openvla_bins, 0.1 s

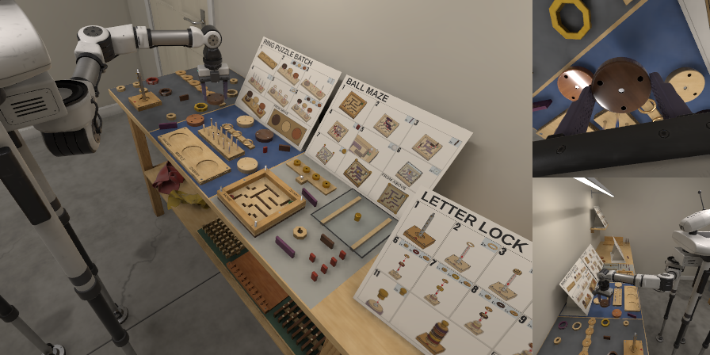R -200 -318 1262, -4 76 65, 97 -14 22, 68. Base. Camera 696, 4 -75 -66

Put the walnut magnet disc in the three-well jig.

122 131 118 128 138 136 134 128 128 128
